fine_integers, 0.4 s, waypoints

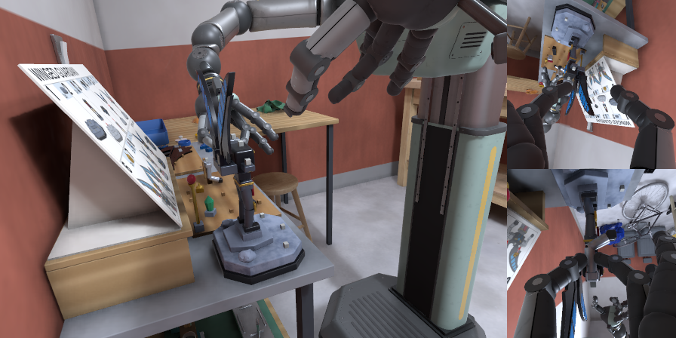R 567 81 184, 1 77 -64, -100 2 0, 6, tips 0 -14 144, 23 79 145, 0 10 146, -23 79 145. L 548 372 306, 26 -61 -75, 92 40 -1, 48, tips 0 33 145, 23 -102 129, 0 -32 147, -23 -102 129. Base. Camera 706 629 345, -29 -89 -34, -94 34 -8
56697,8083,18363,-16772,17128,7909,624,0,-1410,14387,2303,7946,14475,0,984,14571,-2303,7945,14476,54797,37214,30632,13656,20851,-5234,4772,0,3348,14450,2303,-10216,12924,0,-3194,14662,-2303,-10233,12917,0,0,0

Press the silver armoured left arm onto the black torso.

56712,7940,18055,-16760,17125,7912,0,0,589,13387,2303,7846,14475,0,-1769,12991,-2303,7845,14476,54796,37166,30647,13663,20858,-5225,4753,0,3363,14444,2303,-10165,12988,0,-3125,14680,-2303,-10177,12984,-2,6,2
